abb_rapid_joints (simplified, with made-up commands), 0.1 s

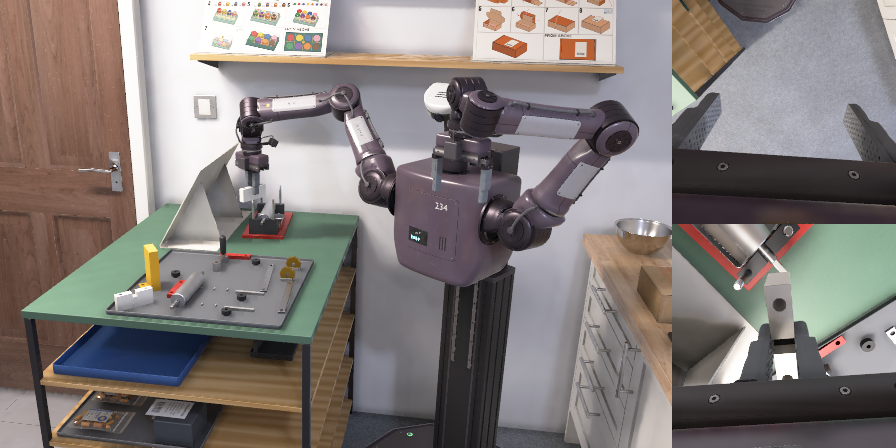R joints 20 139 -54 81 -74 49 52, 163 -694 182, 0 1 -100, -7 100 1, 17. L joints 8 147 29 111 82 115 -62, 259 164 384, 0 0 -100, 0 100 0, 110. Torso joints 631. Base. Camera 1413 961 779, -66 -67 -33, -72 70 2
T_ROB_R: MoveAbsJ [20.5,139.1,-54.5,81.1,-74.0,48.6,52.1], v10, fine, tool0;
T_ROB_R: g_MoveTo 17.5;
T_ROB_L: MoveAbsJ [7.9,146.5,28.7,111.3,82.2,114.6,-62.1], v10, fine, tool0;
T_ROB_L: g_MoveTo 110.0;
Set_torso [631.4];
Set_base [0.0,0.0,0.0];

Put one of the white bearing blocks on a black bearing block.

T_ROB_R: MoveAbsJ [18.1,139.3,-59.9,74.9,-72.9,52.7,59.7], v300, fine, tool0;
T_ROB_R: g_MoveTo 0.3;
T_ROB_L: MoveAbsJ [7.8,146.6,28.6,111.3,82.5,114.6,-61.9], v10, fine, tool0;
Set_base [0.0,0.1,0.0];
